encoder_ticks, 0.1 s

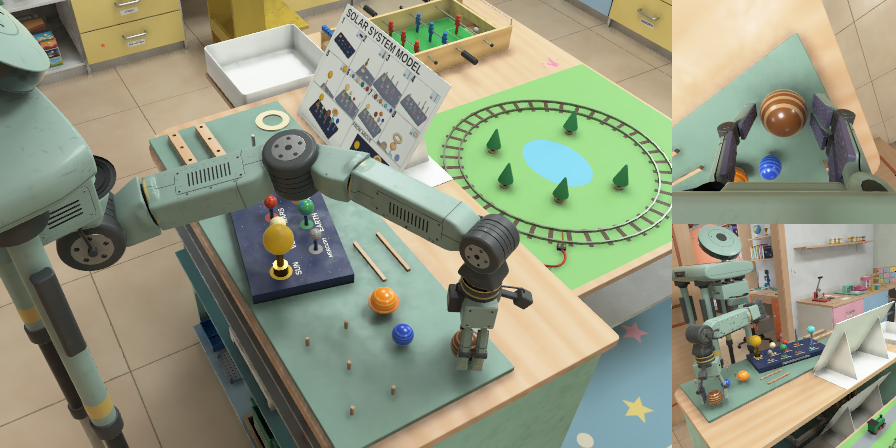R joints 22 102 96 59 77 91 -35, 632 -516 54, 0 1 -100, -71 -70 -1, 70. Torso joints 579. Base. Camera -17 -914 1029, 48 55 -69, 75 -66 0
2303,3206,3146,2719,2922,3082,1646,70,579,0,0,2048

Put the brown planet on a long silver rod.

2304,3206,3146,2718,2922,3082,1646,30,579,0,0,2048
